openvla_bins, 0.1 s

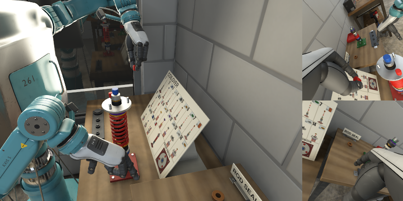R -94 183 491, 2 78 62, 99 8 -14, 72, tips 15 -12 123, 16 105 124, 6 44 74. L -51 -115 647, -9 89 45, -63 -40 66, 2, tips 16 -33 125, 16 -56 126, 7 -45 63. Base. Camera 1329, 0 -86 -51

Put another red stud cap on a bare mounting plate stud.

128 128 128 128 128 128 190 128 128 128 128 128 128 128 128 128 123 139 117 129 140 135 0 128 128 128 128 128 128 128 128 128 128 128 128
